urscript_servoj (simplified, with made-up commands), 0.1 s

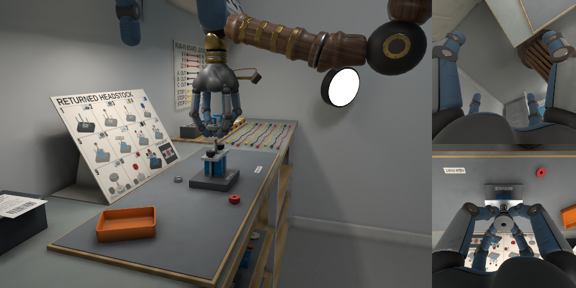R joints 11 3 6 104 0 -106 -53, 532 -384 168, 0 0 -100, 82 57 0, 34, tips 0 -27 178, 26 0 178, 0 27 179, -28 0 179. L joints -66 62 96 120 -63 -99 37, 559 205 368, 0 0 -100, 0 -100 0, 195, tips 0 110 179, 110 0 179, 0 -110 179, -110 0 179. Torso joints 681. Base. Camera 412 435 322, 14 -96 -23, -99 -15 0
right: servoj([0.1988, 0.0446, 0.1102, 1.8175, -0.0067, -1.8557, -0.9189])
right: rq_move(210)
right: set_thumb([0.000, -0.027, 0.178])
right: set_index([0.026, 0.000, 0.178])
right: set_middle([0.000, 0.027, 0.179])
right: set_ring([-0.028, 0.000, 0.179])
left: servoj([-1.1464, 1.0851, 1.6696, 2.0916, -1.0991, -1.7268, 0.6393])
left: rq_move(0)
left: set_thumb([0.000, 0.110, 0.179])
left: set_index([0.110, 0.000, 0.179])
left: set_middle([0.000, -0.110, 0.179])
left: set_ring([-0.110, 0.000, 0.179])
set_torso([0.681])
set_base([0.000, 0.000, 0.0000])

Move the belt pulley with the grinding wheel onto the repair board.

right: servoj([0.1650, 0.0584, 0.0834, 1.8372, -0.0070, -1.8955, -0.8601])
right: rq_move(230)
right: set_thumb([0.000, -0.019, 0.175])
right: set_index([0.016, 0.000, 0.174])
right: set_middle([0.000, 0.016, 0.174])
right: set_ring([-0.016, 0.000, 0.174])
left: servoj([-1.1453, 1.0851, 1.6695, 2.0907, -1.0989, -1.7267, 0.6391])
set_base([0.000, 0.000, -0.0003])
